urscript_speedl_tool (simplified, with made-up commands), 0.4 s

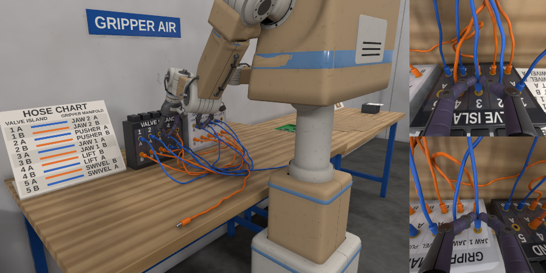R -21 285 1215, -32 93 19, -71 -11 -69, 2, tips 0 -10 147, 0 9 148. L -157 281 1082, -25 94 25, -72 0 -70, 3, tips 0 10 146, 0 -9 147. Base. Camera 416, -1 27 96, 100 3 0

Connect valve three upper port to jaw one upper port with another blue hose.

right: speedl(in_tool([-0.011, 0.004, -0.002, 0.03, 0.10, 0.06]), a=5)
right: rq_move(255)
right: set_thumb([0.000, 0.000, 0.000])
right: set_index([0.000, 0.000, 0.000])
left: speedl(in_tool([-0.009, 0.002, 0.001, 0.01, 0.01, 0.02]), a=5)
left: rq_move(255)
left: set_thumb([0.000, 0.000, 0.000])
left: set_index([0.000, 0.000, 0.000])
set_base([0.000, 0.000, 0.000])
